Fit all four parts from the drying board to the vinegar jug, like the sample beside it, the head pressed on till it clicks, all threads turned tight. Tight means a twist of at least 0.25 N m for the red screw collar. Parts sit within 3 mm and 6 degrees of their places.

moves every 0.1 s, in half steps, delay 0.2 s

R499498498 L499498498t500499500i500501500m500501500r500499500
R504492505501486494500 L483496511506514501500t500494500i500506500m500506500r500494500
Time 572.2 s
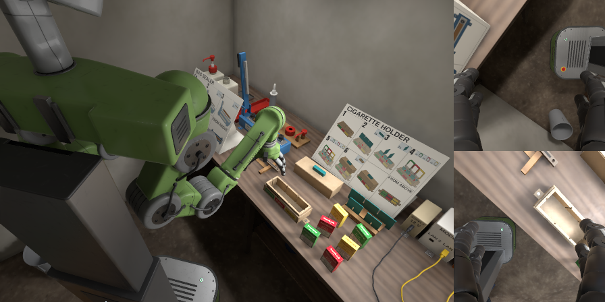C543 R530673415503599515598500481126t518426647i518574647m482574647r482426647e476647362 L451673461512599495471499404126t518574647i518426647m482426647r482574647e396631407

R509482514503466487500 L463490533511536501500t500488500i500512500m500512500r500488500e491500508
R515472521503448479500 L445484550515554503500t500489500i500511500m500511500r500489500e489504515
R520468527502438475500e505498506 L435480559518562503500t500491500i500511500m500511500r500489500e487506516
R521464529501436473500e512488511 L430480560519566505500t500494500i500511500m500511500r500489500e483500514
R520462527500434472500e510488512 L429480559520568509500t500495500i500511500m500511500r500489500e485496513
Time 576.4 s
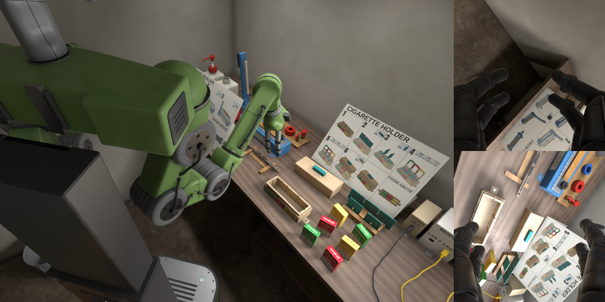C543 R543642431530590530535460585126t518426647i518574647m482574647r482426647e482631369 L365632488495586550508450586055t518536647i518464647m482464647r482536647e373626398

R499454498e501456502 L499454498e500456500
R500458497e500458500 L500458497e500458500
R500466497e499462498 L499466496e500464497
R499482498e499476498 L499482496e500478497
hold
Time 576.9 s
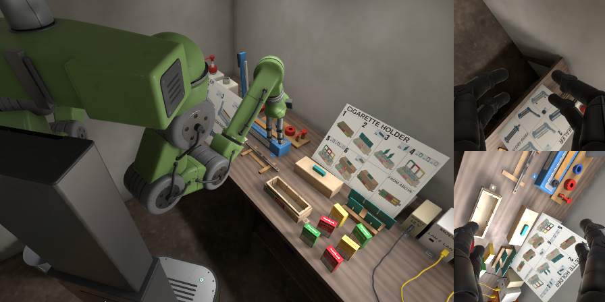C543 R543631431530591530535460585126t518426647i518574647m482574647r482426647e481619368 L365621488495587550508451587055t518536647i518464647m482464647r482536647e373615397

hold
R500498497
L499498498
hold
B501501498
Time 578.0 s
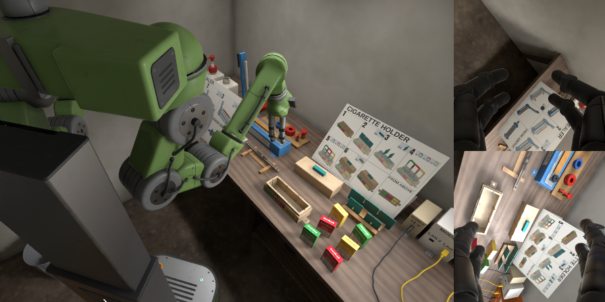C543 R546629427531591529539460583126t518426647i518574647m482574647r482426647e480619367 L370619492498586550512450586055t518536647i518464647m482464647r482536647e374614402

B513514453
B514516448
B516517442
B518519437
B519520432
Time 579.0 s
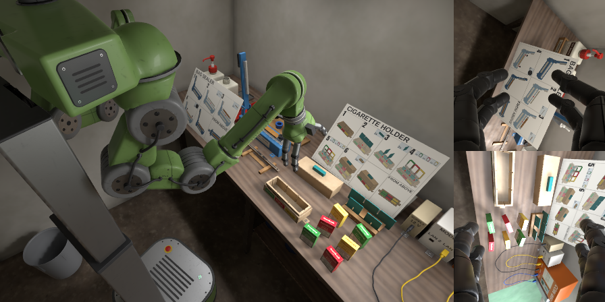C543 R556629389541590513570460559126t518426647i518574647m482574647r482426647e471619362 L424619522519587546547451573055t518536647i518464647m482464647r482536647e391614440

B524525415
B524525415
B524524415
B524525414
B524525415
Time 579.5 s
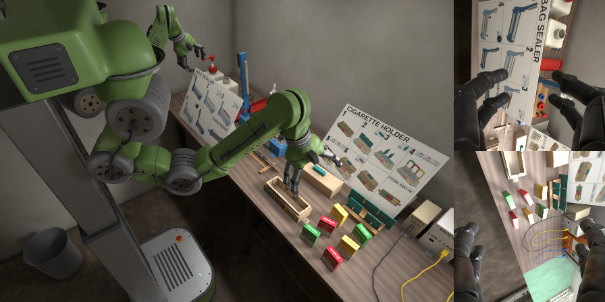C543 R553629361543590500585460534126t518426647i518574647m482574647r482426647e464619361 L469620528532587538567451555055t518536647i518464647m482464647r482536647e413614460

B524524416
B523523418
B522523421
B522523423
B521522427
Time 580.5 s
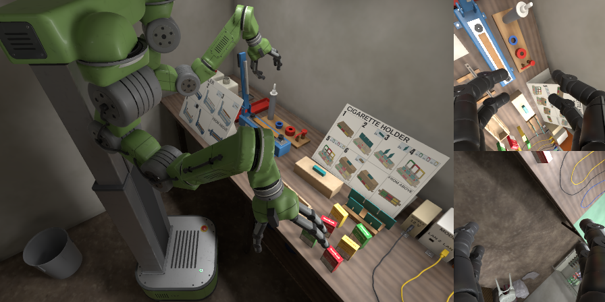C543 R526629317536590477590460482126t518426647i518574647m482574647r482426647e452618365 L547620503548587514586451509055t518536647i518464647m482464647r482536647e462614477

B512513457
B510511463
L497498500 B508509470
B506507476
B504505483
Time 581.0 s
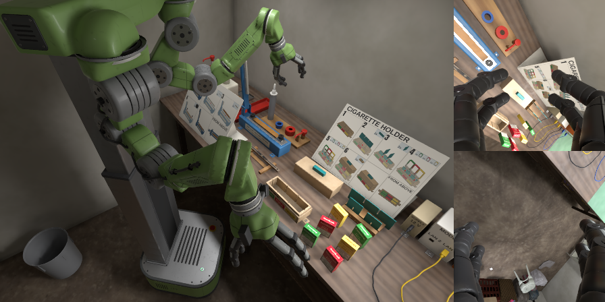C543 R515629307531591471586460468126t518426647i518574647m482574647r482426647e449618367 L565620488550587506587451495055t518536647i518464647m482464647r482536647e476614476

B503503490
hold
hold
hold
L498528520501498502500
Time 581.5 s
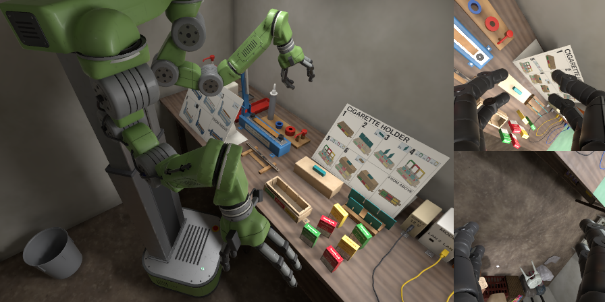C543 R511629305530590470584460464126t518426647i518574647m482574647r482426647e449618368 L570619483550587504586451491055t518536647i518464647m482464647r482536647e479614475

L502560540504498502500
L503580554505498503500
L504586559505498503500
L504590561505498506500
L503592560505498506500
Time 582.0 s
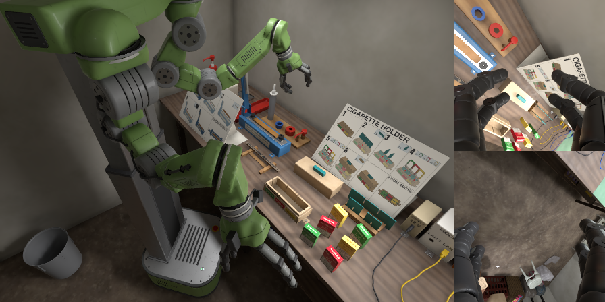C543 R511629305530591470584460464126t518426647i518574647m482574647r482426647e449618368 L570633492548587507588453491055t518536647i518464647m482464647r482536647e477621477

L500590560505498506500
L499590558505498509500
L497590557503500513500
L496592558501502517500
L493590558499506521500
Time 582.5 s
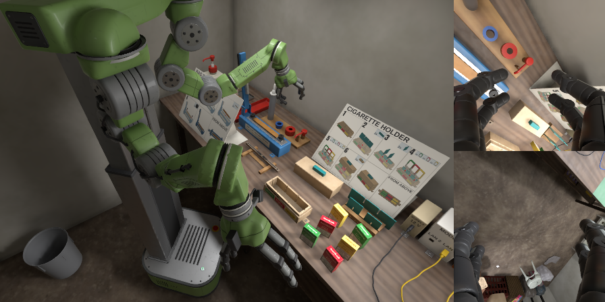C543 R511629305530591470584460464126t518426647i518574647m482574647r482426647e449618368 L571657507541591511591460491056t518536647i518464647m482464647r482536647e478628479

L492590559498508525500
L490590560496508527500
L490588560496510529500
L489586556496512529500
L492582550496512527500
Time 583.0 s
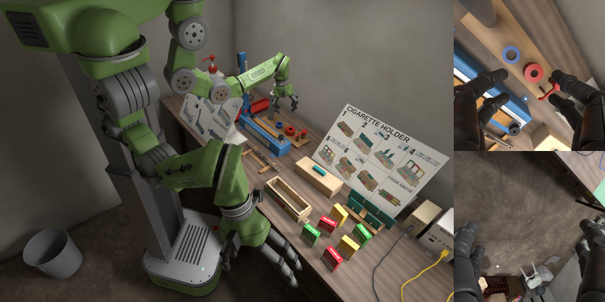C543 R511629305530591470584460464126t518426647i518574647m482574647r482426647e449618368 L569683523520598506597481485056t518536647i518464647m482464647r482536647e489629487

L494568536494510521500
L495548519496506514500
L496524508498504507500
hold
hold
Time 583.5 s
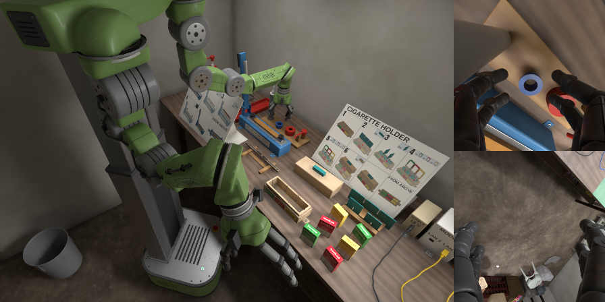C543 R511629305530590470584460464126t518426647i518574647m482574647r482426647e449618368 L567701533500600500597500478056t518536647i518464647m482464647r482536647e501627495

hold
hold
hold
L500500500
L502500499
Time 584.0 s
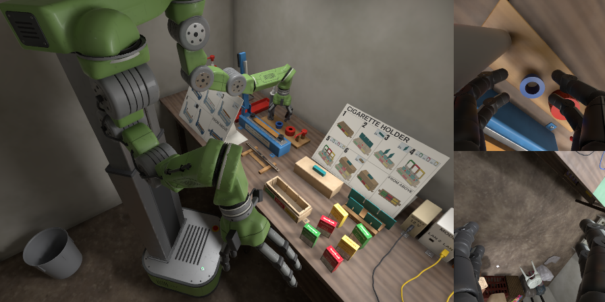C543 R511629305530590470584460464126t518426647i518574647m482574647r482426647e449618368 L567701533500600500597500477056t518536647i518464647m482464647r482536647e501627495

hold
hold
hold
L500514500
L502530499
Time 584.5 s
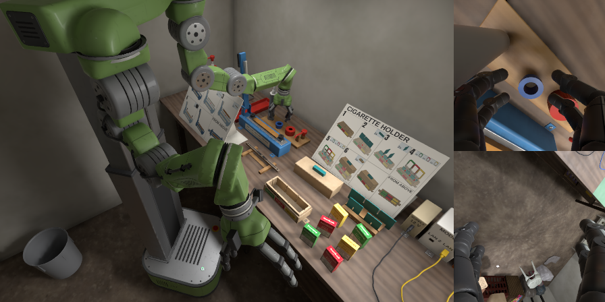C543 R511629305530590470584460464126t518426647i518574647m482574647r482426647e449618368 L568701532500600500597500477056t518536647i518464647m482464647r482536647e501627495

L502534499
L502526499
L499514498
hold
hold
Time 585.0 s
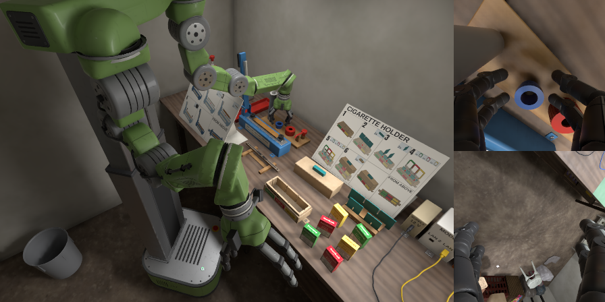C543 R511629305530591470584460464126t518426647i518574647m482574647r482426647e449618368 L568708532500600500597500477056t518536647i518464647m482464647r482536647e503628496

hold
hold
L497500500
hold
L497498500
hold
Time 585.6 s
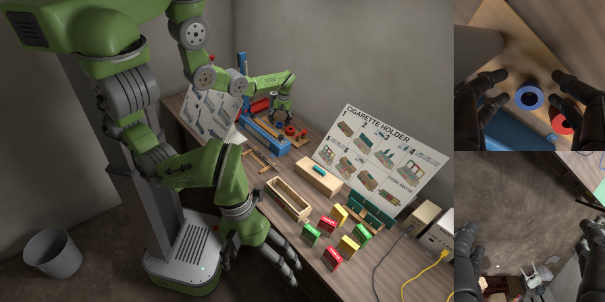C543 R511629305530590470584460464126t518426647i518574647m482574647r482426647e449618368 L568709532500600500597500477056t518536647i518464647m482464647r482536647e503628496

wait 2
Lt500495500i500505500m500505500r500495500
hold
Lt500495500i500505500m500505500r500495500
Lt500494500i500505500m500505500r500495500
Li500505500m500505500r500495500
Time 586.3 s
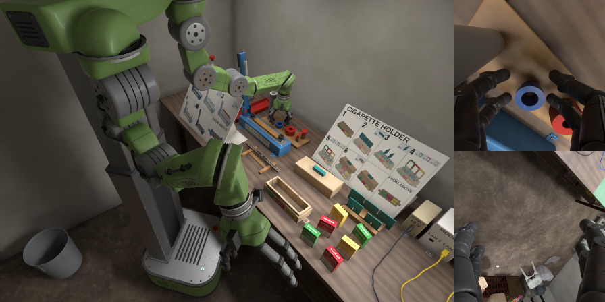C543 R511629305530590470584460464126t518426647i518574647m482574647r482426647e449618368 L568708532500600500597500477046t518531647i518469647m482469647r482531647e503628496

Lt500497499i500505499m500505499r500495499
Lt500493498i500510498m500510498r500490498
Lt500499500i500501500m500501500r500499500
Re502498499 L497480500503498497500e488514492
L496446498505498493500t500503501
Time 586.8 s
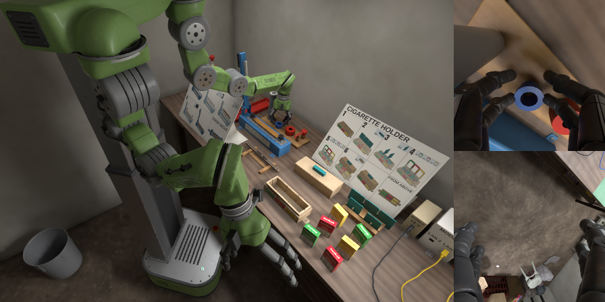C543 R511629305530590470584460464126t518426647i518574647m482574647r482426647e449618368 L568708532500600500597500477030t518523646i518478645m482474646r482526646e503628496

L496414498507498486500m500501500r500499500
L496394498510498481500
L496388498512496477500m500502500r500498500
L497388500512496477500
L498388501512496477500
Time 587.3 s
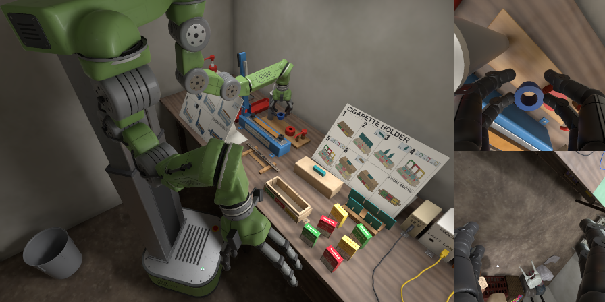C543 R511629305530590470584460464126t518426647i518574647m482574647r482426647e449618368 L568687532514599508597488479036t518526647i518474646m482473647r482527647e492630490

L501388504512496477500m500502500r500498500
L502388506511498478500
L505388509509498480500
L501394520510498484500m500503499r500497499
L495402538511496488500
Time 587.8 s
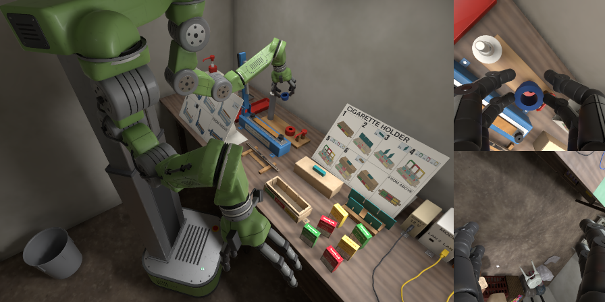C543 R511629305530591470584460464126t518426647i518574647m482574647r482426647e449618368 L569657534534592519593470479036t518526647i518474646m482473647r482527647e486627486

L483416558511496491500
L468438578510496497500
L457458590511498501500
L451470595511498504500
L446480594511496507500
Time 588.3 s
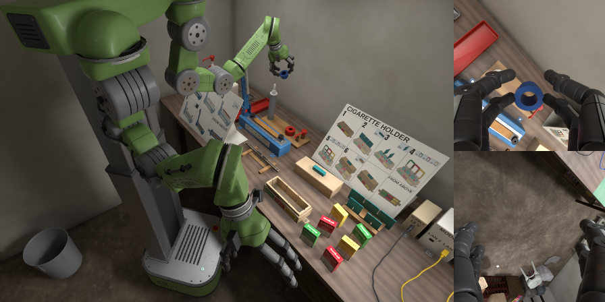C543 R511629305530591470584460464126t518426647i518574647m482574647r482426647e449618368 L564637551539587529592466479036t518526647i518474646m482473647r482527647e487621492

L441486592509496508500
L436494589508498509500m500503499
L428498583505498512500r500497499
L419504575502498512500
L413510567497498513500
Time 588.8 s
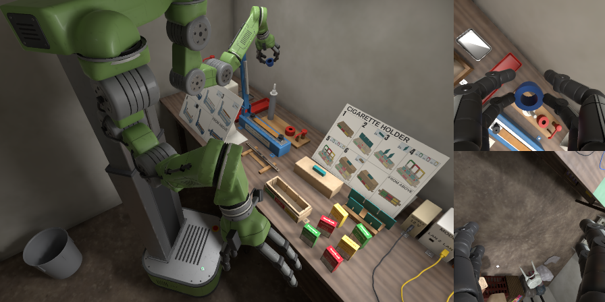C543 R511629305530591470584460464126t518426647i518574647m482574647r482426647e449618368 L548635575531588535594475479036t518526647i518474646m482473646r482527647e486617501

L405516558494500515500
L400520549490500516500
L398526537486500517500m500504500
L400530530484502518500
L401538525484502518500r500496500
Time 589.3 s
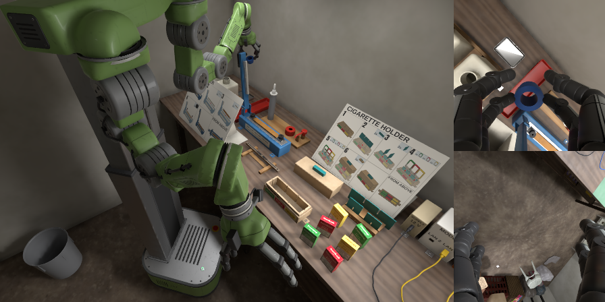C543 R511629305530590470584460464126t518426647i518574647m482574647r482426647e449618368 L523640590519594528597486480036t518526647i518474646m482473647r482526646e481613509

L403544523481502518500m500504499
L410556523478502518500
L424566521476502518500
L445568515477504513500r500496499
L468558508484504508500
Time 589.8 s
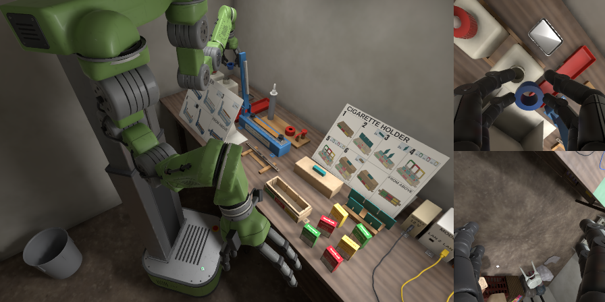C543 R511629305530591470584460464126t518426647i518574647m482574647r482426647e449618368 L498654596504600509598498479036t518526647i518474646m482474647r482527647e476609518

L486538501491502505500
L496514498497500503500
hold
hold
Lr500496498
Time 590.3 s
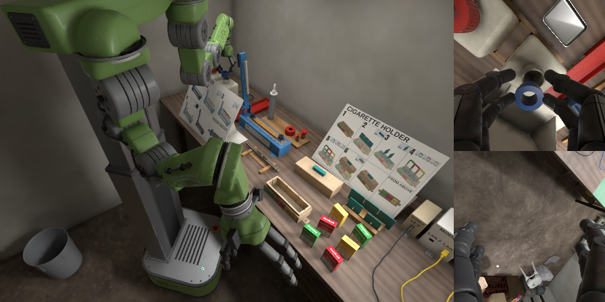C543 R511629305530590470584460464126t518426647i518574647m482574647r482426647e449618368 L494663597500600500597500477036t518526647i518474646m482474647r482526647e476609523

hold
L497500500
Lr500496499
Lm500504498
hold
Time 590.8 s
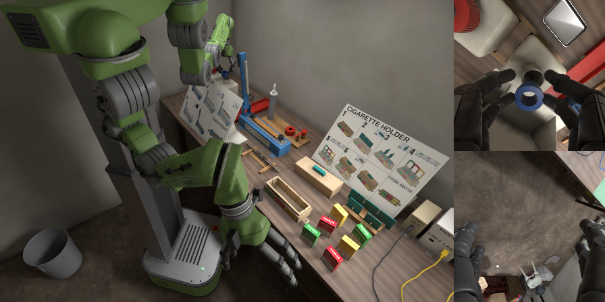C543 R511629306530590470584460464126t518426647i518574647m482574647r482426647e449618368 L494663597500600500597500477036t518526647i518474646m482474647r482526646e476610523

L503500500
L511510507m500504499
L513518510r500496500
L509522505
L503520500m500504500r500495500
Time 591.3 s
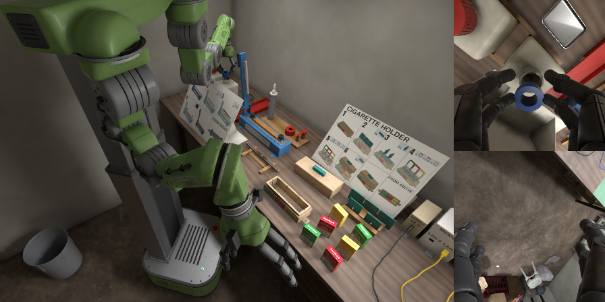C543 R511629305530590470584460464126t518426647i518574647m482574647r482426647e449618368 L496665598500600500597500477036t518526647i518474646m482474646r482526646e477610524

L497520497
L497518497
L497520497
L499516498
Lm500505499r500496499
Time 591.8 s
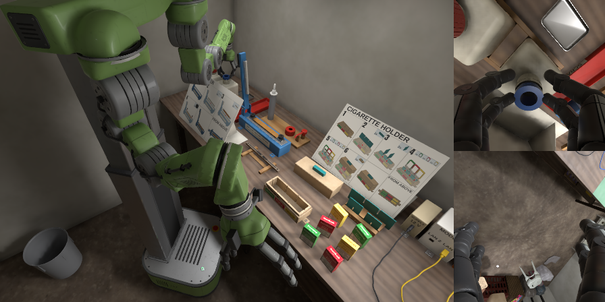C543 R511629305530590470584460464126t518426647i518574647m482574647r482426647e449618368 L496671599500600500597500477036t518526647i518474646m482473647r482526647e477613524

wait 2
Lt500504500i500495500m500501499r500501499
Lt500510500i500490500m500494500r500508499
Lm500492500r500509499
Lm500491500r500508500
Lm500495500
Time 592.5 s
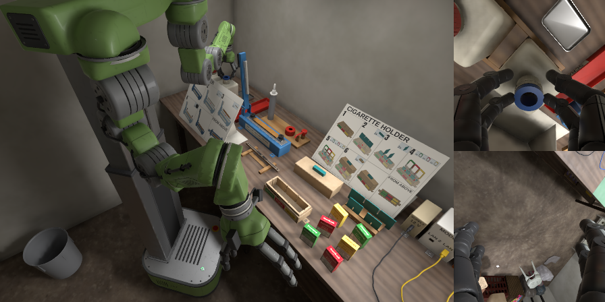C543 R511629305530590470584460464126t518426647i518574647m482574647r482426647e449618368 L496672599500600500597500477048t518533647i518468646m482471646r482530646e477613524

hold
hold
hold
L507464496507506496500
L522434495516514494500
L548422489525522490500
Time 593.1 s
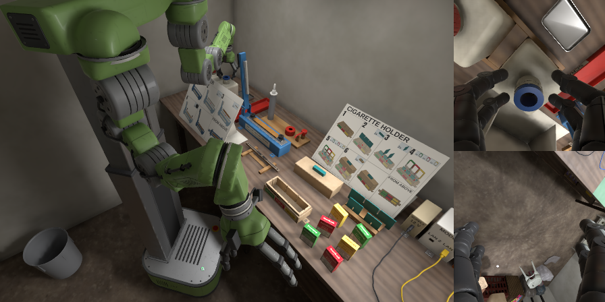C543 R511629306530590470584460464126t518426647i518574647m482574647r482426647e449618368 L497670599501600502597500476055t518536647i518465646m482464646r482536646e477613523

L571428485531526487500
L585434484533526486500
L589442486533524486500
L592446489531524487500
L592446489530524489500
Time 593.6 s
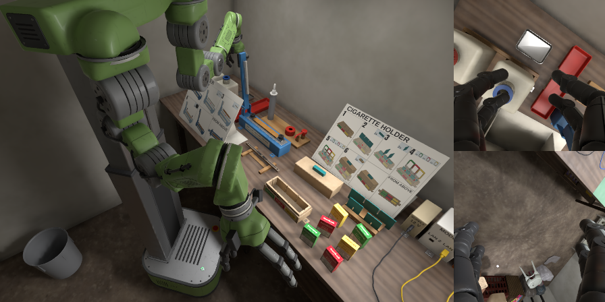C543 R511629305530590470584460464126t518426647i518574647m482574647r482426647e449618368 L516651596514595528589500455055t518536647i518465646m482464646r482536646e479616512

L592444489526522491500
L590448483522520492500
L581470457513518494500
L567494427505518496500
L553510410497516497500
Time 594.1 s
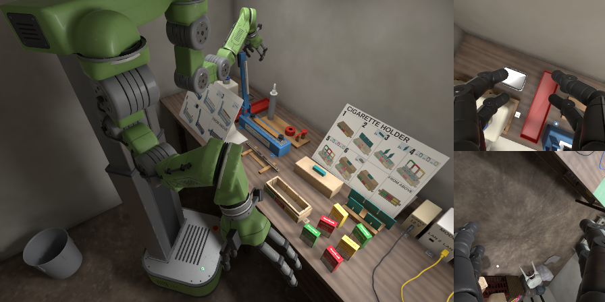C543 R511629305530590470584460464126t518426647i518574647m482574647r482426647e449618368 L541639592528586543579505439055t518536647i518465646m482464646r482536646e485617506

L543518402495514497500
L539524400496514498500
L535528401496512498500
L533532405495512497500
L532536414495512497500
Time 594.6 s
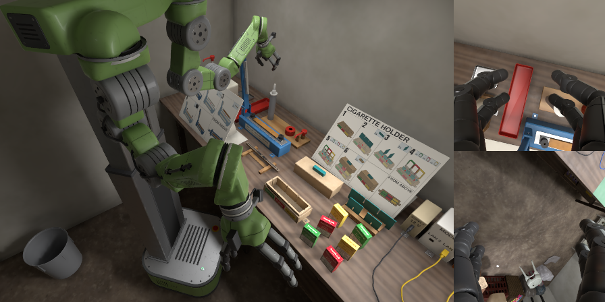C543 R511629305530590470584460464126t518426647i518574647m482574647r482426647e449618368 L555644566534586537570503429055t518536647i518465646m482464646r482536646e483622493

L525536436496510498500
L512534459497506500500
L505520481
hold
hold
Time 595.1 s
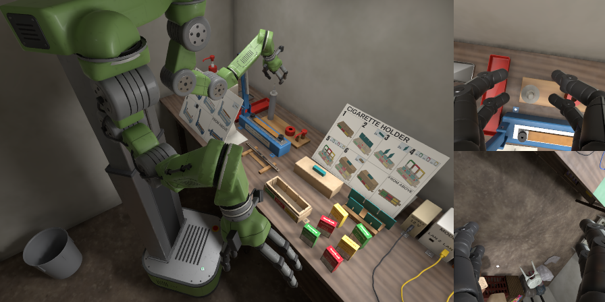C543 R511629305530591470584460464126t518426647i518574647m482574647r482426647e449618368 L561653551538587533565500424055t518536647i518465646m482464646r482536646e480627487

hold
L498520501t500495500i500505500m500505500r500495500e492498494
L500542500
L498550501t500495500m500505500
L498546501t500495500i500505500m500505500r500495500
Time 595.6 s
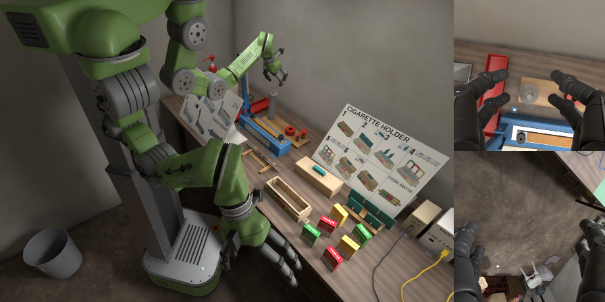C543 R511629305530590470584460464126t518426647i518574647m482574647r482426647e449618368 L561657551538587532565500424048t518532647i518468646m482467646r482533646e479627486

L497538500t500495500i500505500m500505500
L497532500r500496500
L497518500t500497499i500504499m500505499r500496499
Lt500499500i500501500m500501500r500499500
Lr500499500
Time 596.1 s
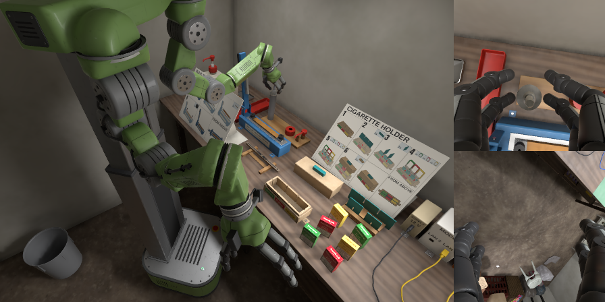C543 R511629305530591470584460464126t518426647i518574647m482574647r482426647e449618368 L561667551538587532565500424036t518526646i518474646m482474646r482527646e478630485

Lr500500501
Lt500498500i500502500m500502500r500499500
Lt500492500i500508500m500508500r500493500
Lt500488500i500511500m500511500r500488500
Lt500495500i500510500m500510500r500489500
Lt500495500i500504500m500505500r500495500
Lt500499500m500501500
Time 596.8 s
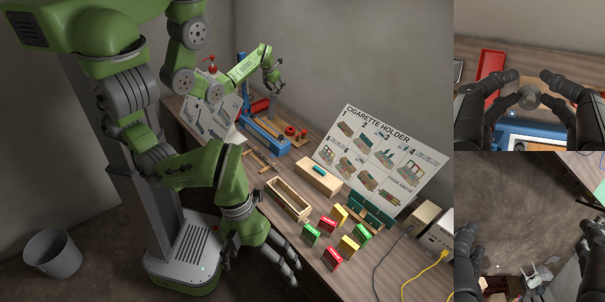C543 R511629305530591470584460464126t518426647i518574647m482574647r482426647e449618368 L561667551538587532565500424018t518516647i518482646m482482646r482519647e478630485

Lt500495498i500505498m500507497r500493497
Lt500490496i500513495m500514494r500485494
L497494500t500486494i500520491m500522490r500478490
L497466500t500489495
L497434500t500496498i500507497m500517493r500483493
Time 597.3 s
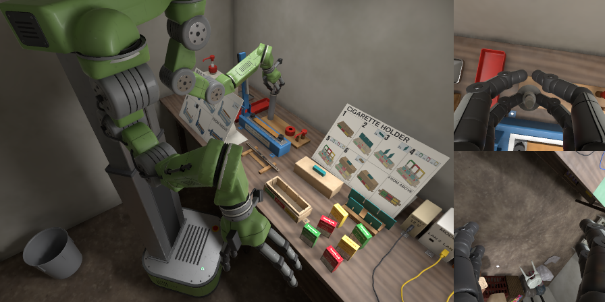C543 R511629305530591470584460464126t518426647i518574647m482574647r482426647e449618368 L561666551538587532565500424000t518507643i518494643m482485646r482515646e478630485

L497410500t500507503i500492504m500501501r500498501
L497398500t500508503i500491504
L498392501m500502501
L498392501t500502501i500497501
L499394498m500504499r500496499
